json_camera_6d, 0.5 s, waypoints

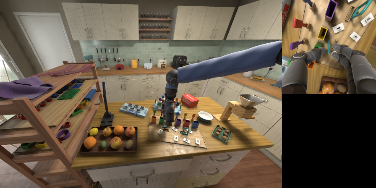R 197 203 737, 1 87 50, 16 49 -86, 22, tips 0 -23 176, 15 21 178, -15 21 178. Base. Head -5 30. Camera 640, 0 -87 -50
{"arm": {"position": [0.197, 0.203, 0.737], "rotation": [0.986, -0.090, 0.138, 0.164, 0.488, -0.857], "gripper": 0.022, "thumb": [0.000, -0.023, 0.176], "index": [0.015, 0.021, 0.178], "middle": [-0.015, 0.021, 0.178]}, "base": [0.000, 0.000, 0.000], "head": [-0.090, 0.515]}

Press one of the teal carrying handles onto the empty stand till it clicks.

{"arm": {"position": [0.197, 0.210, 0.741], "rotation": [0.986, -0.090, 0.138, 0.164, 0.491, -0.856], "gripper": 0.007, "thumb": [0.000, -0.016, 0.176], "index": [0.015, 0.012, 0.178], "middle": [-0.015, 0.012, 0.178]}, "base": [0.000, 0.000, 0.000], "head": [-0.088, 0.515]}
